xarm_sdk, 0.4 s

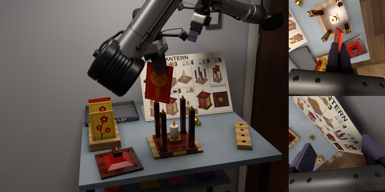R 364 -240 369, 34 -3 -94, 32 -94 14, 94. L 263 151 325, -14 -17 -98, -31 94 -12, 3. Base. Camera -301 895 593, 61 -70 -36, -77 -64 -6
right.set_servo_cartesian([363.7, -239.9, 368.9, 171.4, -18.1, 21.5])
right.set_gripper_position(850)
left.set_servo_cartesian([263.4, 150.7, 324.5, -173.1, -10.7, -162.9])
left.set_gripper_position(28)
base.move(0.0, 0.0, 0.0)

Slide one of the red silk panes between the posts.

right.set_servo_cartesian([363.7, -239.9, 368.8, 171.4, -18.1, 21.5])
left.set_servo_cartesian([215.6, 134.9, 321.3, -178.6, -19.1, -134.4])
left.set_gripper_position(0)
base.move(-0.1, 0.0, 0.0)
